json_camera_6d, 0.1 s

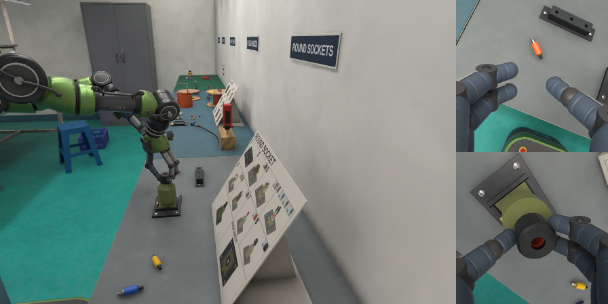R -206 79 928, 19 94 28, 90 -6 -43, 28, tips 0 -22 145, 12 23 146, -12 23 147. L -321 -77 1115, 54 70 47, 41 27 -87, 27, tips 0 22 145, 12 -22 147, -12 -21 147. Base. Camera 531, 0 -93 -37
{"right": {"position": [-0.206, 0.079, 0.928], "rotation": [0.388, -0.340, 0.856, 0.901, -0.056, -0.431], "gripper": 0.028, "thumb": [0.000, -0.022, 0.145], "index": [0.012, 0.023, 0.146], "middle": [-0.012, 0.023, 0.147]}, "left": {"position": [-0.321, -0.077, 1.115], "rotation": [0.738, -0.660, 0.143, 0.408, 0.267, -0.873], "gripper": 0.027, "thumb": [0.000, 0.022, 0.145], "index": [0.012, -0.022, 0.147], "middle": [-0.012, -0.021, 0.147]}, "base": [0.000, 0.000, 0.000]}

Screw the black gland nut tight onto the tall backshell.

{"right": {"position": [-0.205, 0.079, 0.929], "rotation": [0.865, -0.195, 0.463, 0.490, 0.125, -0.863], "gripper": 0.014, "thumb": [0.000, -0.005, 0.138], "index": [0.012, 0.010, 0.142], "middle": [-0.012, 0.009, 0.143]}, "left": {"position": [-0.321, -0.077, 1.115], "rotation": [0.738, -0.660, 0.143, 0.408, 0.268, -0.873], "gripper": 0.027, "thumb": [0.000, 0.023, 0.145], "index": [0.012, -0.022, 0.146], "middle": [-0.012, -0.022, 0.147]}, "base": [0.000, 0.000, 0.000]}
